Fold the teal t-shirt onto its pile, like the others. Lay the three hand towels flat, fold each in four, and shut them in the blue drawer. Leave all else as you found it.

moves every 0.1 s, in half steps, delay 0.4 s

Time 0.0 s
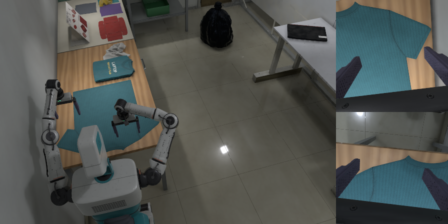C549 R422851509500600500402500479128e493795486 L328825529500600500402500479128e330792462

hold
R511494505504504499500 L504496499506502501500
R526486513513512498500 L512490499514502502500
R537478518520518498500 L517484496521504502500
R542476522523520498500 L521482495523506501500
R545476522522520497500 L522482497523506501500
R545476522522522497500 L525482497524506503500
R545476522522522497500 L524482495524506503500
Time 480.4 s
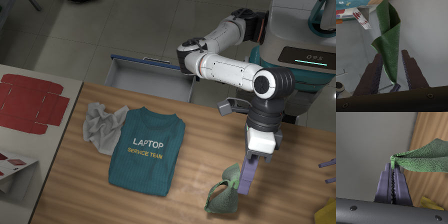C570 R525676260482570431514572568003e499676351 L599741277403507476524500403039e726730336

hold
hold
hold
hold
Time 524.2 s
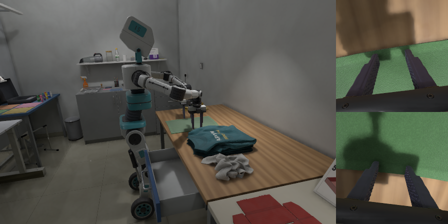C517 R551645593500600500598500518053e514562530 L539645657500600500598500519053e497556715

R500502500500498500508 L500502500500500500509
hold
hold
L500500500498500501510
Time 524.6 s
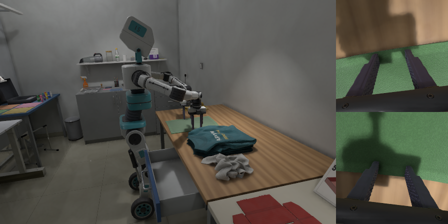C517 R551647593500600500598500518053e514563531 L539648657500600500598500519053e497558715

hold
L501502502500500500490
hold
hold
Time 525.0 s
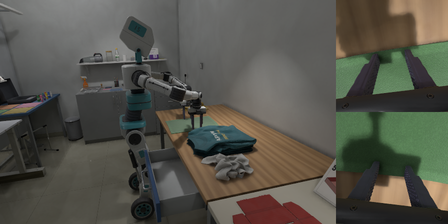C517 R551648593500600500598500519052e514563531 L539648657500600500598500519052e497558715

R500502500500500500495
hold
L502502499500500500504
hold
hold
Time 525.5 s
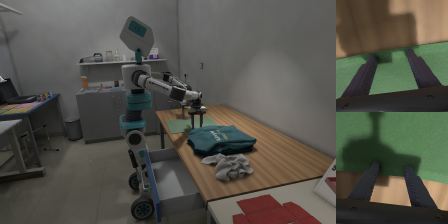C517 R551648593500600500598500519052e514563531 L539648657500600500598500519052e496558715

L500500500
R501502502501500502495 L500500500500500500494
hold
R503502500 L503502500
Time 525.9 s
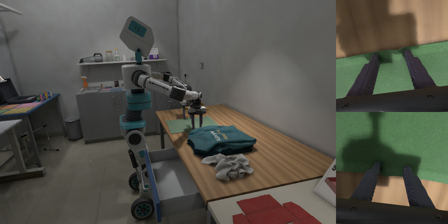C517 R551648593500600500598500519047e514563531 L539648657500600500598500519056e497558715

hold
hold
hold
R500502500499500498496 L500502500500500500494
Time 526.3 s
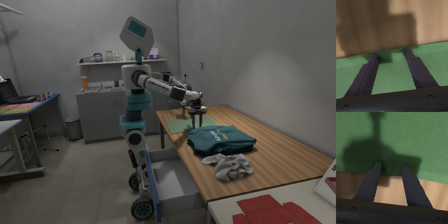C517 R551648593499600500598501519042e514563531 L539647657500600500598500519056e497558715

R503502500
hold
hold
R500502500500500500496 L501500502500500500495
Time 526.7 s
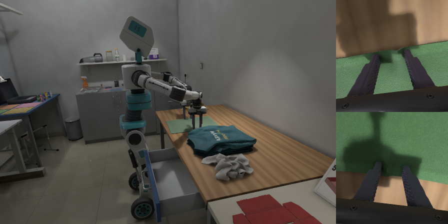C517 R551648593499600500598501519042e514563531 L540648657500600500598500519050e497558715

L503502500
R503502500
hold
hold
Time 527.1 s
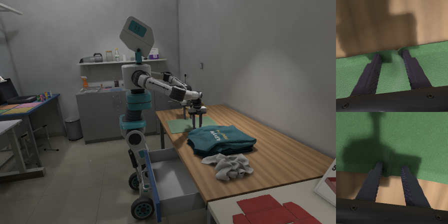C517 R552648593500600500598500519038e514563531 L540648657500600500598500519044e497558715

R500502500500500500495 L502500499500500500494
R503502500
L503502500
hold
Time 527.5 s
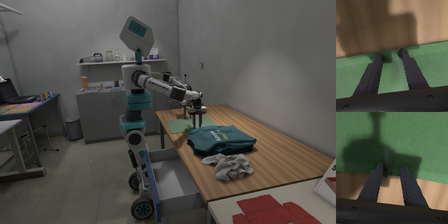C517 R552648593500600500598500519034e514563531 L540648658500600500598500519039e497558715

hold
R501502502502502499496 L500502500500500500495
R503502500
R502502499500500500500
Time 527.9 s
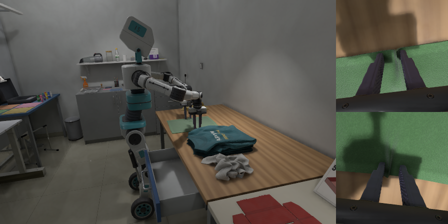C517 R552648593500600500598500519029e514563531 L540648658500600500598500519033e497558715

hold
hold
R503502500500500500495 L501500502500500500494
Re504492502
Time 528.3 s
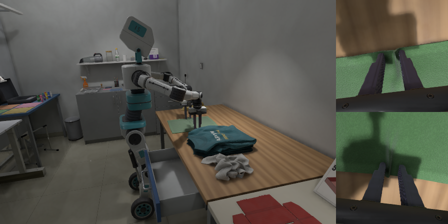C517 R552648594500600500598500518025e514563531 L540648658500600500598500519029e497558715

L503502500
hold
hold
R502502499500500500495 L502502499500500500494
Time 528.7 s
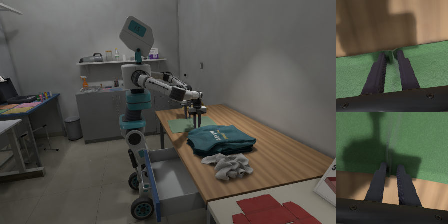C517 R552648593500600500598500519021e514563531 L540647658500600500598500519023e497558715

R503502500
hold
hold
R503502500500500500495 L502502499500500500495
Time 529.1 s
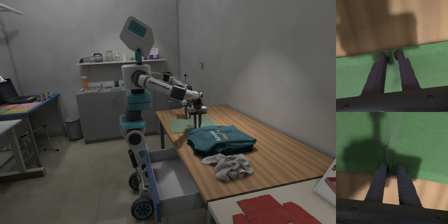C517 R552648594500600500598500519017e514562531 L540647658500600500598500519017e497558715

L503502500
hold
hold
R503502500500500500494 L500502500500500500494
R503502500500500500494 L503502500500500500494
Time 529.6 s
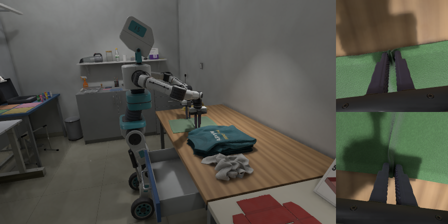C517 R552648594500600500598500519012e515562531 L541647658500600500598500519013e497558714

hold
hold
hold
R503502500499500498490
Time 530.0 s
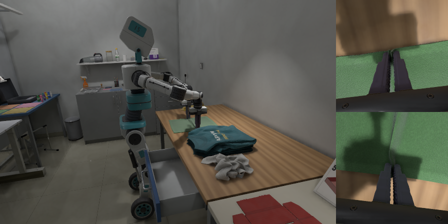C517 R553648594499600500598501519006e515562531 L541647658500600500598500519008e497558714

hold
R502502499500500500500
hold
hold
hold
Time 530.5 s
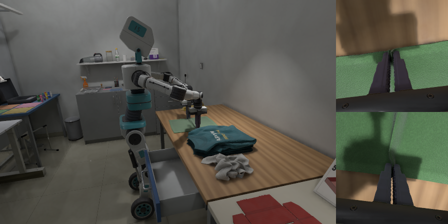C517 R553648594500600500598500519004e515562532 L541647658500600500598501519008e497558714

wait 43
R500486500502500499500 L497488500499500498500
R499470498503502498500 L494472499496500495500
R497460500506502498500 L496460498496500495500e497470522
R497456500506500498500 L497456500496500495500
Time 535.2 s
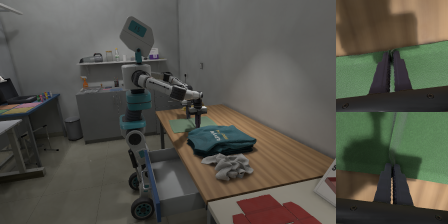C517 R553648594500600500598500519004e515562532 L541647658500600500598500519008e497558714

R498452501506500498500 L498454501498500497500
R498450501506500498500 L500450500496502495500
R497444500505502496500 L503442500495502494500
R500436500508504494500 L506436501494504492500
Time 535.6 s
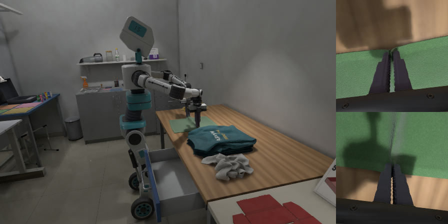C517 R552640593502600504598498518004e513559528 L540640657503600497598498519008e496553719

R500432500510504493500 L507432502494504489500
R501428502508504491500 L510428503494504489500
R500430500507506492500 L512430503496506491500e489462521
R500436500508506494500 L514436502494506492500
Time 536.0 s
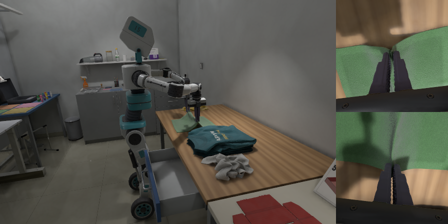C517 R552629594504600508598494517004e511556525 L540629658507600494598494518008e495549722

R499444498505510494500 L517444500491510492500
R496448498502516493500 L519448498491516492500
R495450496500520493500 L525452496492520493500
R494452495500520493500e495476494 L529452495491520494500
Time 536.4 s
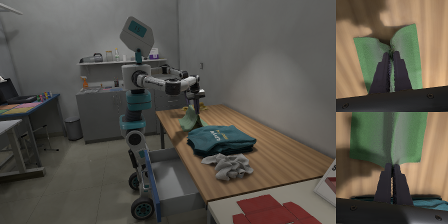C517 R552614594511598514598487513004e507551520 L543614658514598490598487514008e493542728

R491456494500520493500e496478498 L535454493490518493500
R489460496500520493500 L538458494491518492500
R489466496500520493500 L540466493491518492500
R491470494500520493500 L540472490490520493500
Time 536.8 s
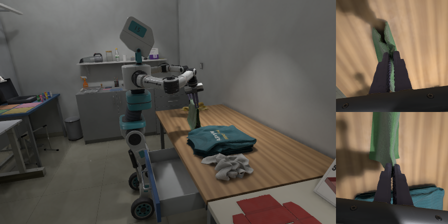C517 R551601593519597513598481499004e505546517 L548601657518596480598482502008e491538731

R491478494500518493500 L540478490491520494500
R491486494500520493500 L540486490492520493500
R492492496497526492500 L539494488497522490500
R492498499495528494500 L539498488502526486500
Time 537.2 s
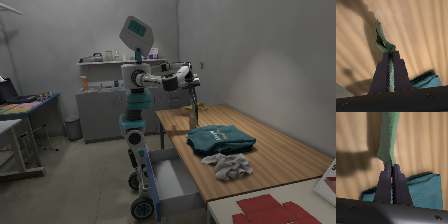C517 R549593592526596510596476484004e504544517 L557593656519593470597476489008e492537729

R491500504495530494500 L543498487506526485500
R489500506497532492500 L545500483506526485500
R487502510497532492500 L544502479506528485500
R486502515497532492500 L546502478506528485500
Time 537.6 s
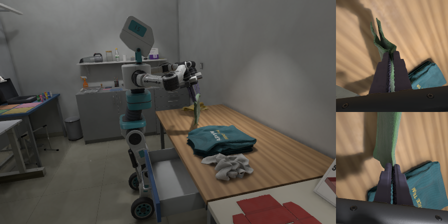C517 R547591591532595504591471470004e505543517 L564591654519592465593471476008e493539726

R486502518495532494500e538484547 L549502475506528485500
R486502518495532494500e535468546 L551502474505528486500
R487504520497530492500e532470549 L549502473505526486500
R487506520498528494500e529476551 L548504474506524485500
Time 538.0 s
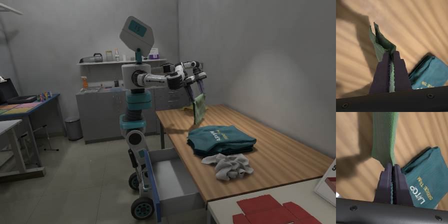C517 R544591593536593493580465451004e510543523 L574591650521591465582464456008e497540717

R490504513498520497500e520484533 L532504483504516489500
hold
L504498499
L503498500
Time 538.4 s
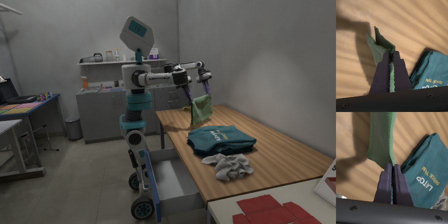C517 R541592597539590481564459435004e518538533 L585592644522590464568459439008e501540700

hold
hold
hold
hold
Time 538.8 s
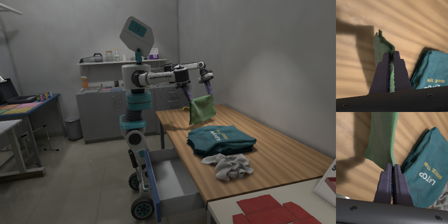C517 R540592598538590478560458432004e521536538 L588592642524590464563457435008e501539691

hold
hold
hold
hold
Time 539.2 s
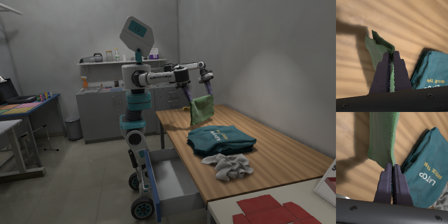C517 R540592598538590478560458432004e521536538 L588592643524590464563457436008e501539691

hold
hold
hold
hold
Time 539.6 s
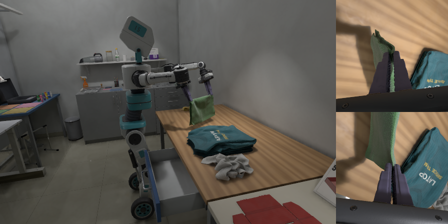C517 R540592598538590478560458432004e521536538 L588592643524590464563457436008e501539691

hold
hold
hold
hold
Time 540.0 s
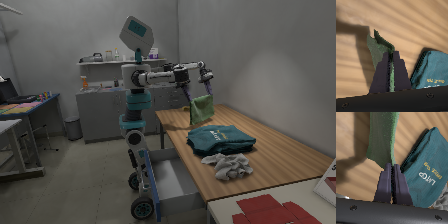C517 R540592598538590478560458432004e521536538 L588592643524590464564457436008e501539691

hold
hold
hold
hold
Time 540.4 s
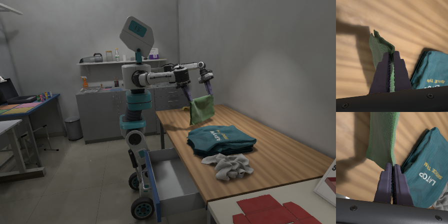C517 R540592598538590478560458432004e521536538 L588592643524590464564457436008e501539691

hold
hold
hold
hold
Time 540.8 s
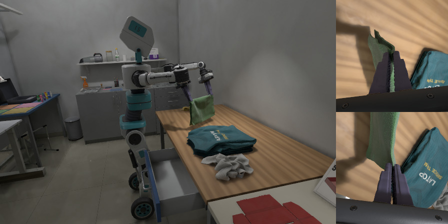C517 R540592598538590478560458432004e521536538 L588592643524590464564457436008e501539691

hold
hold
hold
hold
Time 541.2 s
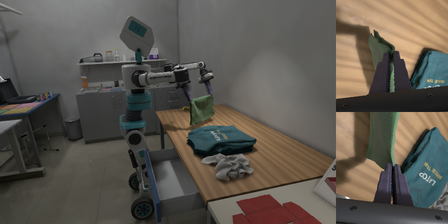C517 R540592598538590478560458432004e521536538 L588592643524590464564457436008e501539691

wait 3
R493518508e504496505 L493516508502502499500
R485536516e508488514 L486532515503500498500
R480540523e511484522 L483540523503498498500
R475536524e513486528 L478538527503500498500
R470534530503500500500e517500532 L470534530
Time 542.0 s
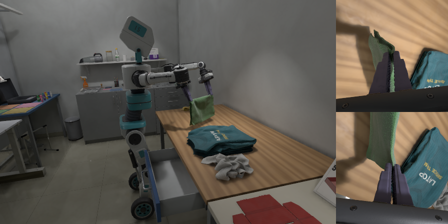C517 R540593598538590478560458432004e521536538 L588592643524590464563457435008e501539691

R465532537504500502500e519510538 L464532535502500503500
R461532542504500505500 L460532540502500503500e486506561
R460532543504500505500 L460534543504502505500e482506556
R461536542505500504500 L460534543504502505500
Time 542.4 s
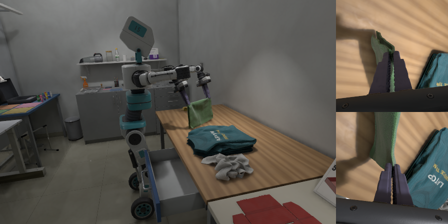C517 R536601603538590478560458432004e523533543 L583601648526591466563458434008e500544704

R460544540505500504500 L460542540
R462548539 L465548539502500503500
R465548539504500502500 L465550539504500505500
R466550538505500504500 L463550538505502504500
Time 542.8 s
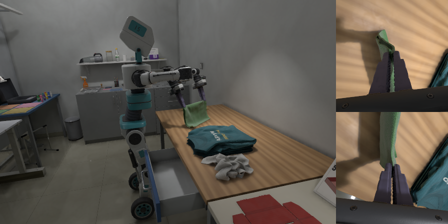C517 R527608612536591481561461431004e527536553 L575608657523592468564461433008e497546718

R465550537505500504500 L465550537505502504500
R465548537505498504500 L465548537504500505500
R465548537 L466548538
R465546537502500503500 L465546537502500503500e475512534
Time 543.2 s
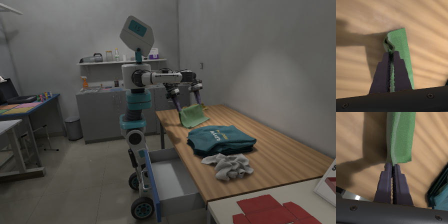C517 R519619620534592483562464430004e530543565 L566619665521593471565464433008e492551728

R467544535 L467544535e479510529
R468538534504500502500 L468540534502500503500e478510527
R470534533504500502500 L470536533502500503500
R470532530502500503500 L470530530502502503500
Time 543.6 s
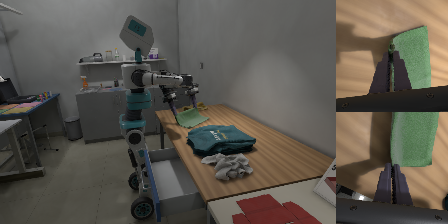C517 R511630629532593485563467430004e531551576 L559629673519594472565467432008e487556736

R473526528504500502500 L473524528502502503500
R475522527504500502500 L475522527504500502500
R477520525502500503500 L477522525504500502500
R478516524502498503500 L478518524502500503500
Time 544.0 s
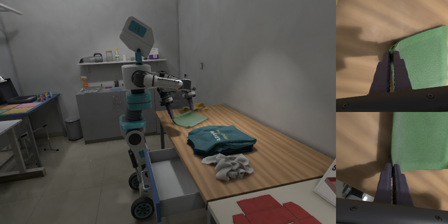C517 R504638636531594486564469429004e529559586 L552638681518595474566469431008e482558742

R481512522504498502500 L480512520502500503500
R487506512504500502500 L487506512
R495502504
hold
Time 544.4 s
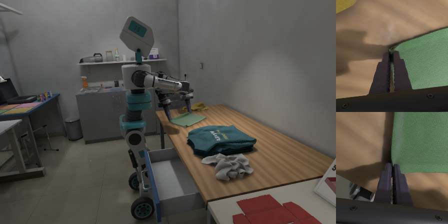C517 R499643642529595488564471429004e526564592 L546643686516596476566471431008e478560746

hold
hold
R495500504500500500510 L498500504500500500506
R493498508500500500522 L495498506500500500519
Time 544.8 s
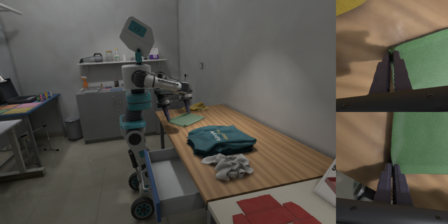C517 R497644644529595490565473429004e525566595 L544644689515596477566472430008e475560748

R493498508 L495498506
R496498505500500500530 L495496504500500500533
R498496501 L497496502
R500492500500500500505 L500492503500500500504
R507472500e508476497 L501472502
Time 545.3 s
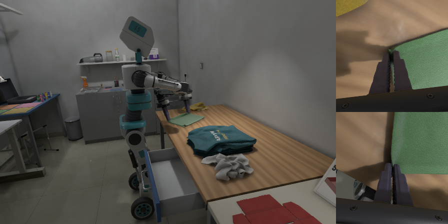C517 R496644645529595490565473429010e525566596 L544644689515596476566472430008e475560749

R516450495500500500505 L502450499500500500505
R523438490 L500438497
R526438488501502502500e516446475 L500438497501498502500
R528454487505512504500e516442468 L500452493500488503500
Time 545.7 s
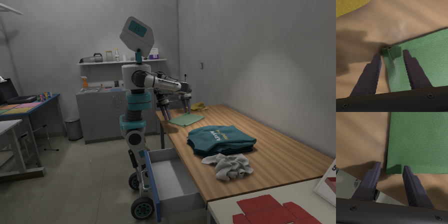C517 R495643645529595490565473429045e525566596 L543643690515596476566472430045e474559749

R525472483509522506500 L496472491499476506500
R524480479512528506500 L490482487498470507500
R526484475514528505500 L487484482498470507500e503482500
R527486472514528505500 L480486480498470507500e505486496
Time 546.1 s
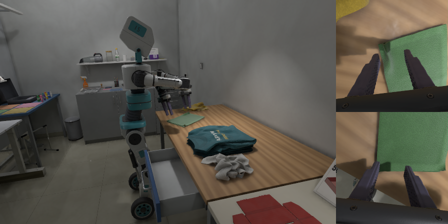C517 R501629643528596491564474427050e529553590 L543629690516596477568473432050e474553751

R527486469515528506500 L476486475499470508500e505492496
R526488468515528506500 L471488472498468507500e505494496
R526490465512528506500 L468490471498468507500e505494496
R526490468512528506500 L468490471498470507500
